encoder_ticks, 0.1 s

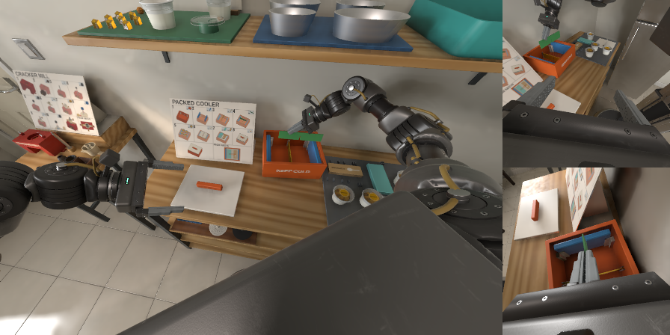R joints 52 60 -42 73 -71 15 -143, 590 -438 197, 37 60 -71, 85 -52 0, 2. L joints 51 37 -38 126 -67 13 -117, 401 49 325, -14 -89 -43, -97 21 -13, 110. Torso joints 851. Base. Camera 119 -31 700, 56 -25 -79, -41 -91 0
2645,2732,1569,2877,1237,2222,416,2,2631,2468,1610,3478,1286,2200,713,110,851,0,0,2048

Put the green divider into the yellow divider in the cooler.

2662,2713,1511,2867,1257,2245,390,0,2631,2467,1609,3478,1286,2199,714,110,852,0,0,2048
